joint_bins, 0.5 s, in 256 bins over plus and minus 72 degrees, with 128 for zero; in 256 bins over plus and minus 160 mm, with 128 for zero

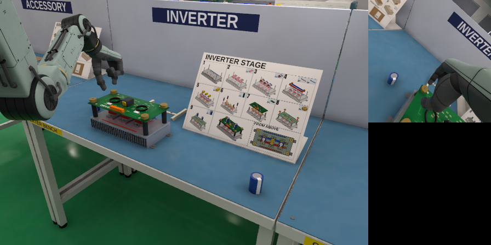R joints -32 9 104 -16 -76 23, 574 261 155, 5 0 -100, 99 12 5, 26, tips 19 25 148, 21 87 151, 8 53 89, -13 48 80. Torso joints 763. Base. Camera -118 -542 517, 74 49 -46, 55 -84 0

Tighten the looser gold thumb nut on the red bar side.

139 121 138 165 129 75 51 128 129 128 127 127 127 128 128 128 128 128 128 128 128 128 128
